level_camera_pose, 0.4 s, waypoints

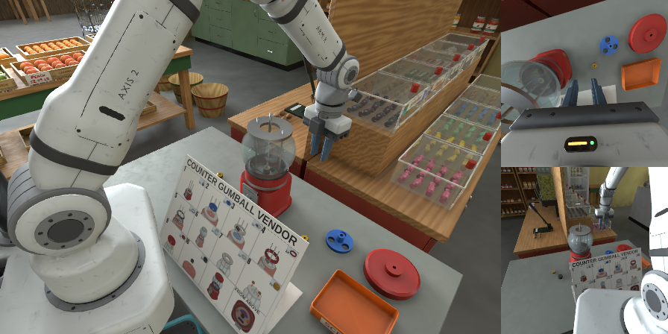R 194 424 592, 0 100 1, 60 0 -80, 24. Base. Camera 722, 1 63 78, 100 -2 0
R548606398500600501560500420024 B500500500

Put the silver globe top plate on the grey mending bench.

R540587408499600501565501424024
